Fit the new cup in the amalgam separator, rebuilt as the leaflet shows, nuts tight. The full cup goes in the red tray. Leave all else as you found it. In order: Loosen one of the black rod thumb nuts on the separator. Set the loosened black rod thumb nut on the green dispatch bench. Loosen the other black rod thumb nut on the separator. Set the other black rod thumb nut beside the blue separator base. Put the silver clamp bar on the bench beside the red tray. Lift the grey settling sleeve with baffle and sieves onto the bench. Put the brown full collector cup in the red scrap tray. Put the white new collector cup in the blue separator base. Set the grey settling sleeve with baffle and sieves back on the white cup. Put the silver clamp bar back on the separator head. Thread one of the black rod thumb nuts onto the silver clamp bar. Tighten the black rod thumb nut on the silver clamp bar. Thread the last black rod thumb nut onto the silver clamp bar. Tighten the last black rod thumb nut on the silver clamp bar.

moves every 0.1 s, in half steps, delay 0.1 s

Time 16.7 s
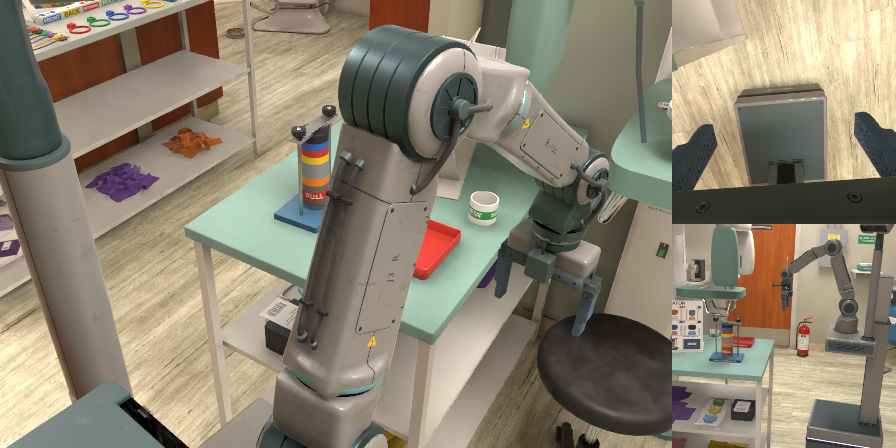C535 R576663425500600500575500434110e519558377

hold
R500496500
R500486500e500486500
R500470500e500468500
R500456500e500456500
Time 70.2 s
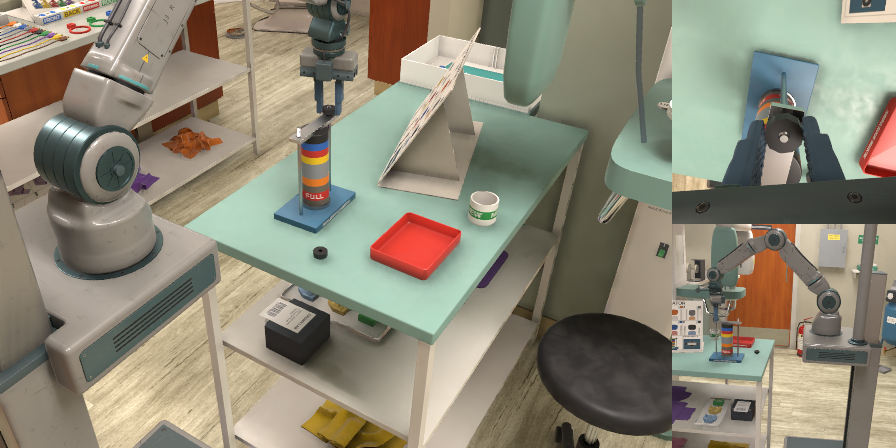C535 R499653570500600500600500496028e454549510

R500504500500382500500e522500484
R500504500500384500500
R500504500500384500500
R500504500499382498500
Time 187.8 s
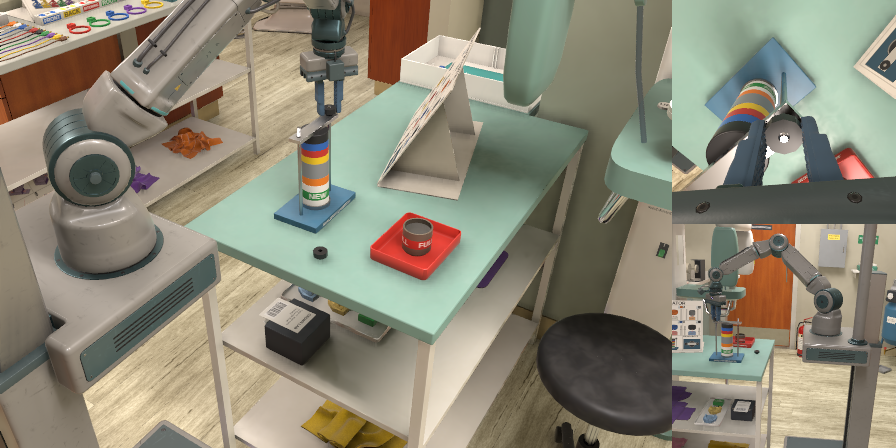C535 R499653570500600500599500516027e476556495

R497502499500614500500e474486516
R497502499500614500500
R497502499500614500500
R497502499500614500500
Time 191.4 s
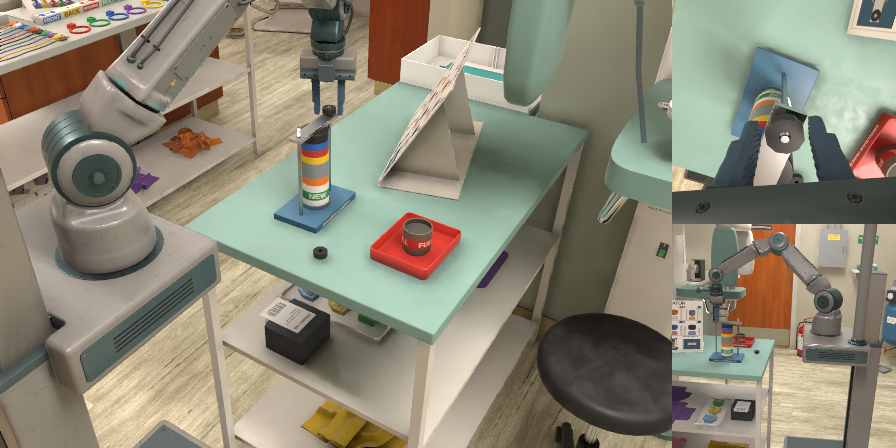C535 R499654570500600500599500510038e477556494

R502500499500388500500
R500500500500388500500
R498500501500390500500
R500500500500398500480e526522484
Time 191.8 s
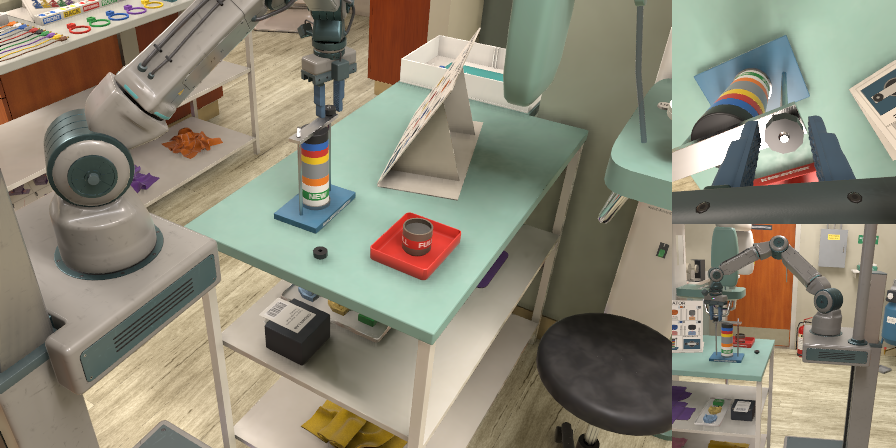C535 R499654570500600500560500580038e483561491

R501500497500434500500
hold
R500500500499496498500
R500500500499508498500
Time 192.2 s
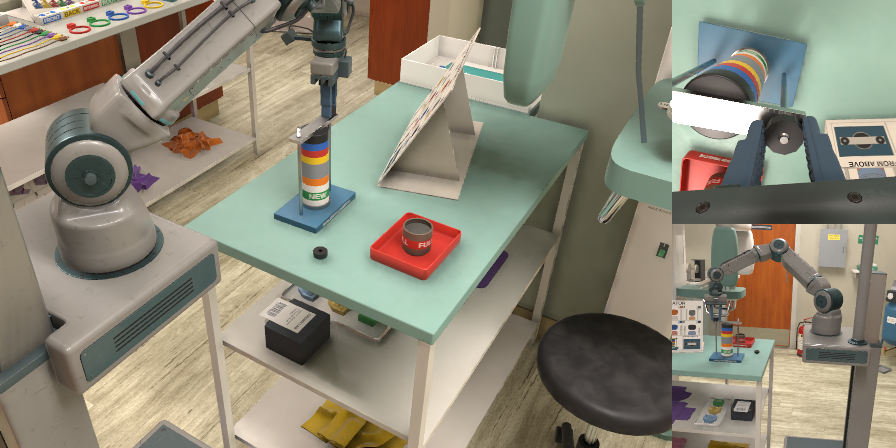C535 R499654570500600500525500597028e486563489

R500500500500546500500
R500502500500588500500
R500502500500610500500e475480513
R499502498500612500500
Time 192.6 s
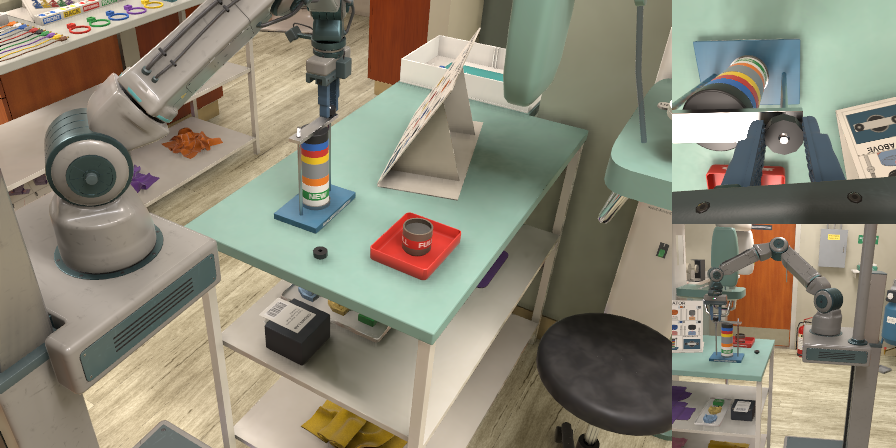C535 R499654570500600500563500578028e482560492

R499502498500612500500
R499502498500612500500
R499502498500614500500
R499502498500614500500e474484516
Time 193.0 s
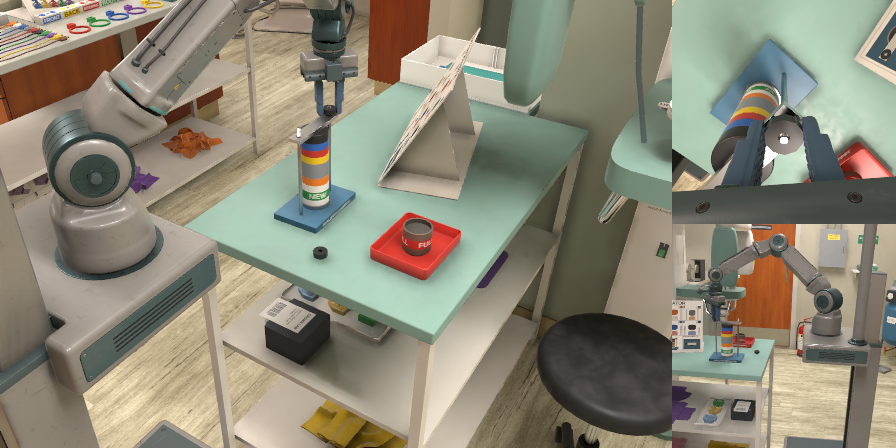C535 R499654570500600500600500506028e475555495

R499502498500612500500
R497502499500604500500
R497502499500568500500
hold
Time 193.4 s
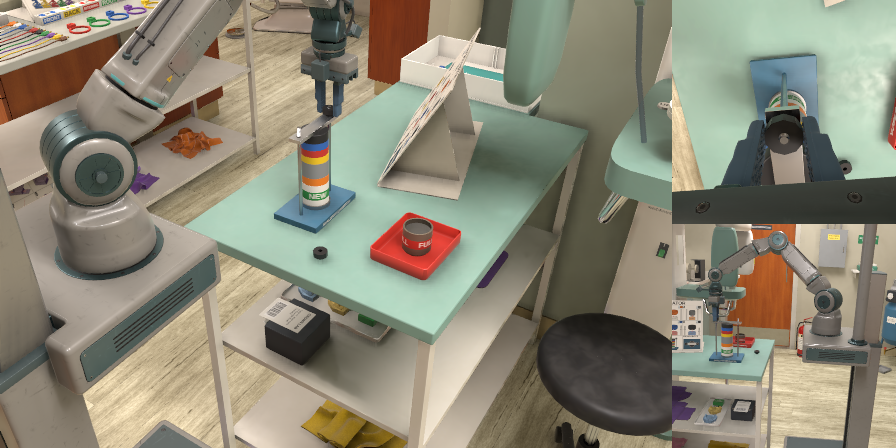C535 R499654570500600500576500435028e471553499

hold
hold
R497502499500526500500
R497502499500554500500
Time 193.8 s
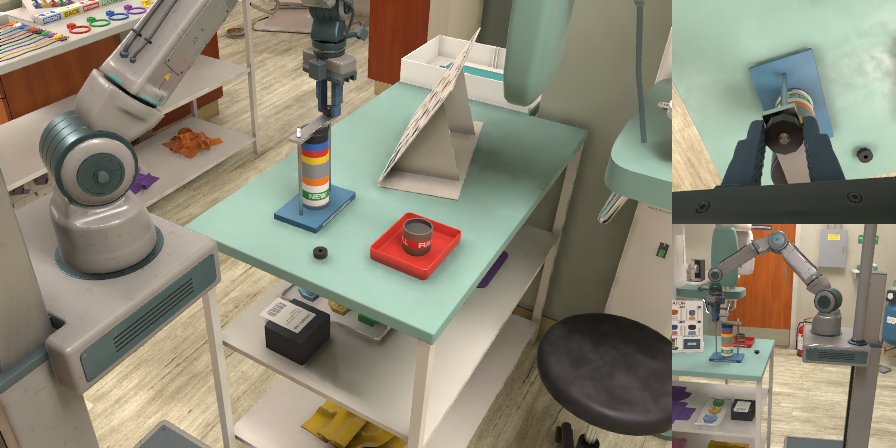C535 R499654570500600500571500430028e470552499

R497502499500564500500
R497502499500564500500
R497502499500566500500e486496508
R497502499500566500500
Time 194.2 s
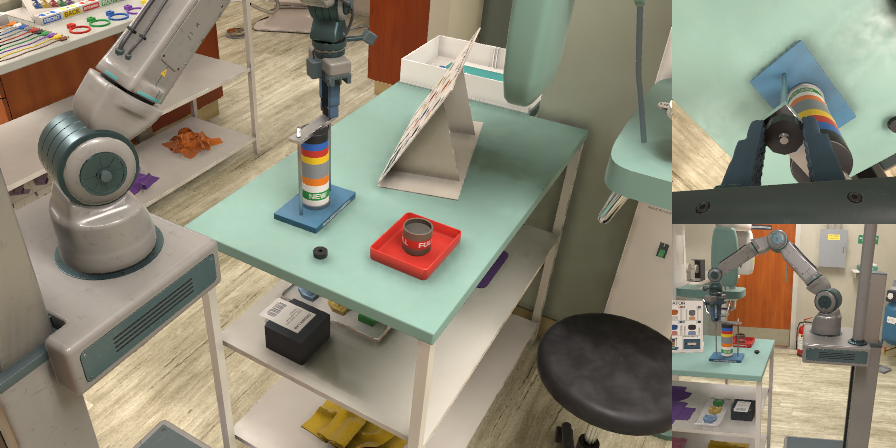C535 R499654570500600500532500405028e466551501

R497502499500566500500
R497502499500564500500
R497502499500566500500
R497502499500566500500
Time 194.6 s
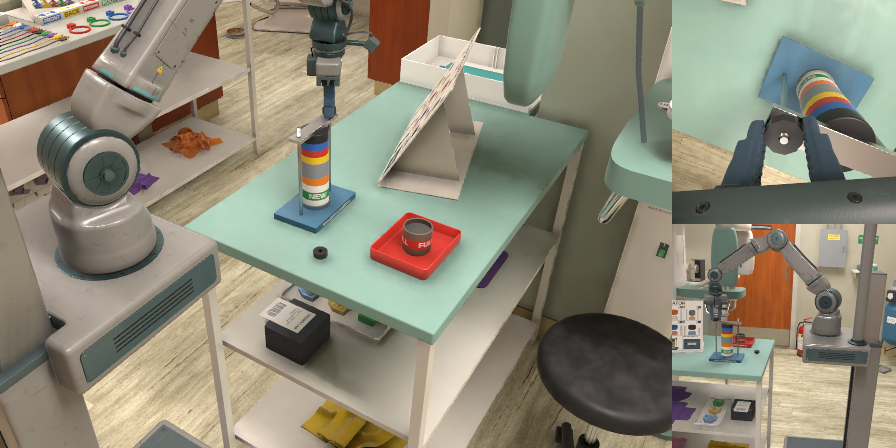C535 R499654570500600500484500401028e463550504

R497502499500566500500
R500500500500494500500
R500500500500468500500
hold
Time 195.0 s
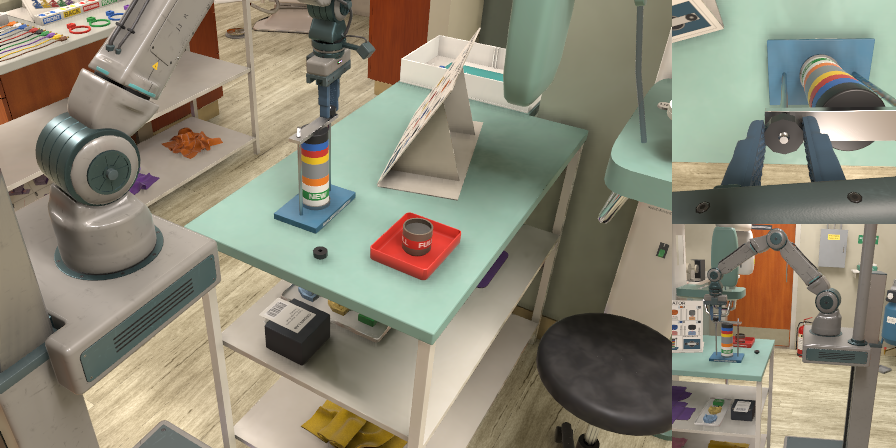C535 R499654570500600500467500406029e462550505

hold
hold
R500500500500514500500
R500500500500528500500
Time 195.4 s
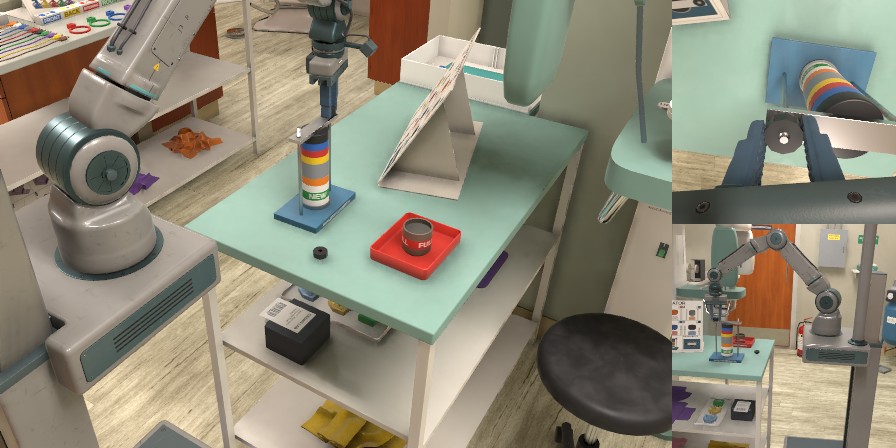C535 R499654570500600500466500406028e461550505

R500500500499538498500
R500500500500540500500
R500500500500540500500
R502500499500538500500
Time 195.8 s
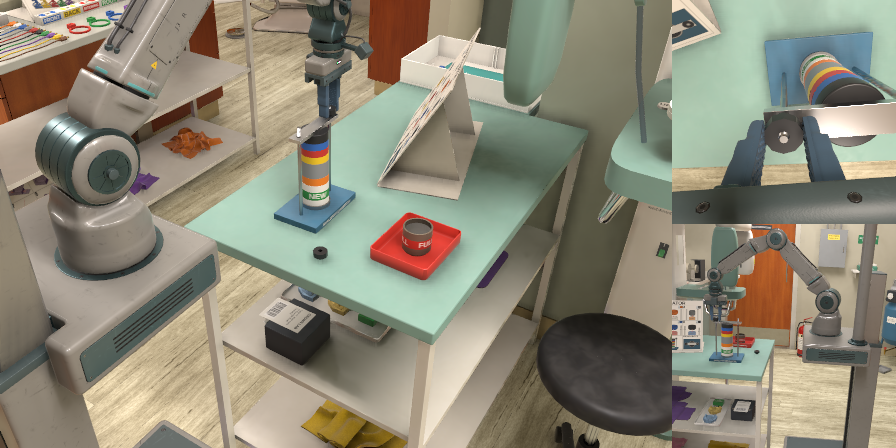C535 R499654570500600500443500418029e459550506

R500500500500526500500
hold
hold
R500500500500514500500
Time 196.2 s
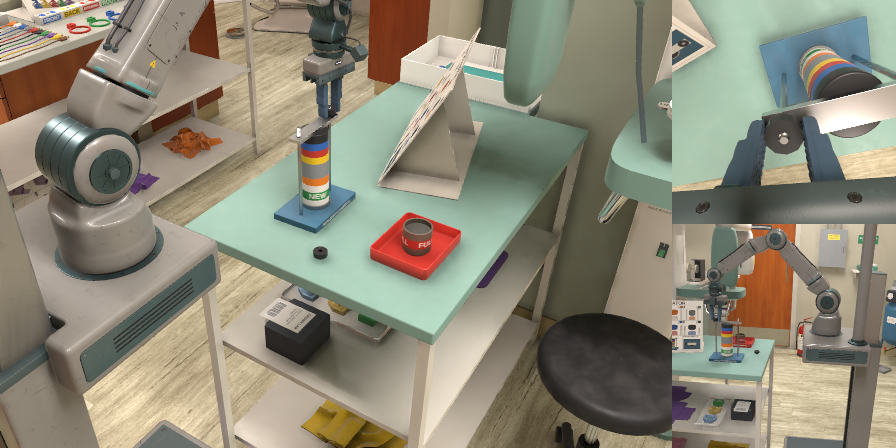C535 R499654570500600500434500425028e458550507

R500500500500528500500
R500500500500534500500
R500500500500532500500
R500500500500522500500
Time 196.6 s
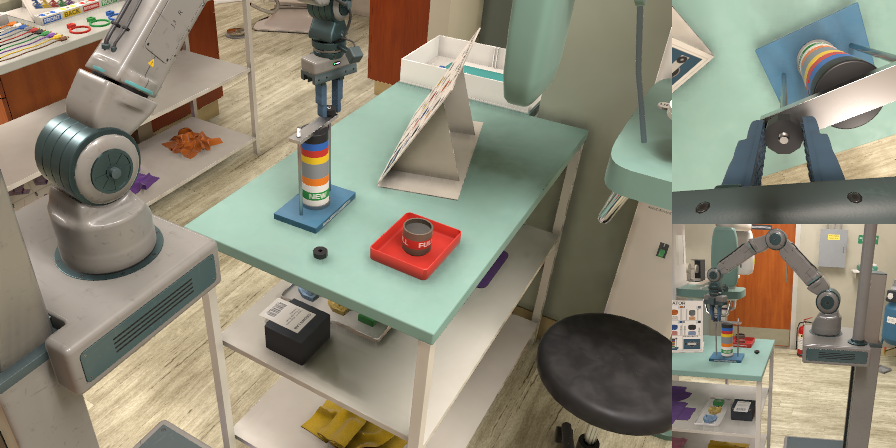C535 R499654570500600500420500440028e457550508

R500500500
hold
hold
R500500500502512499500
